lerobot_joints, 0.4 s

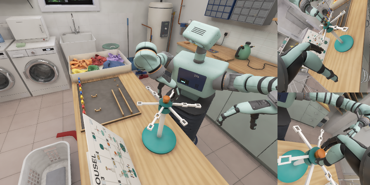R joints 113 23 -43 44 159 -129 -10, 523 40 296, 0 0 -100, -42 91 0, 36, tips 12 15 105, 18 63 106, 4 64 105. L joints -55 134 92 74 164 -97 -8, 503 294 309, 1 1 -100, -47 88 0, 81, tips 13 10 103, 18 -89 104, 3 -90 105. Torso joints 198. Base. Camera 935 231 647, -61 -51 -60, -66 75 2
{"right_j1.pos": 112.9, "right_j2.pos": 23.0, "right_j3.pos": -43.5, "right_j4.pos": 44.4, "right_j5.pos": 158.8, "right_j6.pos": -129.2, "right_j7.pos": -9.6, "right_grip.pos": 44, "right_thumb_x.pos": 12.2, "right_thumb_y.pos": 15.3, "right_thumb_z.pos": 104.6, "right_index_x.pos": 18.2, "right_index_y.pos": 63.2, "right_index_z.pos": 105.5, "right_middle_x.pos": 3.8, "right_middle_y.pos": 63.5, "right_middle_z.pos": 105.3, "left_j1.pos": -55.2, "left_j2.pos": 133.5, "left_j3.pos": 91.7, "left_j4.pos": 74.4, "left_j5.pos": 163.9, "left_j6.pos": -97.1, "left_j7.pos": -8.4, "left_grip.pos": 100, "left_thumb_x.pos": 12.7, "left_thumb_y.pos": 10.4, "left_thumb_z.pos": 103.3, "left_index_x.pos": 17.8, "left_index_y.pos": -89.1, "left_index_z.pos": 104.2, "left_middle_x.pos": 3.4, "left_middle_y.pos": -89.6, "left_middle_z.pos": 105.2, "t1.pos": 198.4, "forward.pos": 0.0, "left.pos": 0.0, "turn_left.pos": 0.0}

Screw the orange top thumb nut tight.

{"right_j1.pos": 113.0, "right_j2.pos": 22.9, "right_j3.pos": -43.5, "right_j4.pos": 44.4, "right_j5.pos": 158.6, "right_j6.pos": -129.0, "right_j7.pos": -9.4, "right_grip.pos": 30, "right_thumb_x.pos": 13.2, "right_thumb_y.pos": 21.3, "right_thumb_z.pos": 104.6, "right_index_x.pos": 18.2, "right_index_y.pos": 57.2, "right_index_z.pos": 105.5, "right_middle_x.pos": 3.8, "right_middle_y.pos": 58.5, "right_middle_z.pos": 105.3, "left_j1.pos": -55.3, "left_j2.pos": 133.5, "left_j3.pos": 91.7, "left_j4.pos": 74.4, "left_j5.pos": 163.9, "left_j6.pos": -97.1, "left_j7.pos": -8.4, "left_grip.pos": 100, "left_thumb_x.pos": 12.7, "left_thumb_y.pos": 10.3, "left_thumb_z.pos": 103.3, "left_index_x.pos": 17.8, "left_index_y.pos": -89.0, "left_index_z.pos": 104.3, "left_middle_x.pos": 3.4, "left_middle_y.pos": -89.5, "left_middle_z.pos": 105.2, "t1.pos": 198.4, "forward.pos": 0.0, "left.pos": -0.1, "turn_left.pos": 0.0}
